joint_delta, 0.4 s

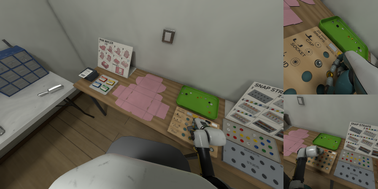R joints -19 17 120 7 -63 15, 347 -297 821, 0 1 -100, 100 -10 0, 6, tips 18 32 106, 18 61 108, 7 44 65, -10 42 58, -22 41 53. Torso joints 404. Base. Camera 67 11 1498, 58 12 -80, 20 -98 0

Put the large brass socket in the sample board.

R503500496501501499496t501502499i501496498m500500500r500500500l501499501 B500500500
